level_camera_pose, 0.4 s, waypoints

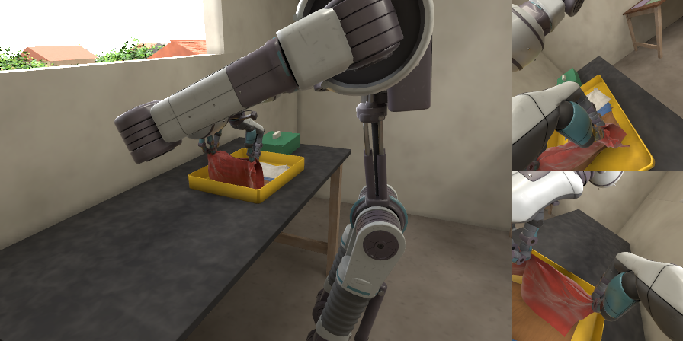R -189 411 1371, 0 100 -1, -51 0 -86, 0, tips 18 43 152, 27 59 153, 6 63 153. L -20 412 1273, 1 100 0, -51 0 -86, 0, tips 20 -45 153, 30 -61 154, 6 -59 152. Base. Camera 565, -1 35 94, 100 3 0
R453603593500600499449500414000t500500500i500500500m500500500 L495603568501600500449500414000t500500500i500500500m500500500 B500500500

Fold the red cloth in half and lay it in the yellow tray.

R451593589501600499449500414000t506520493i502486494m500495498 L493594565t504476491i499516493m500504498
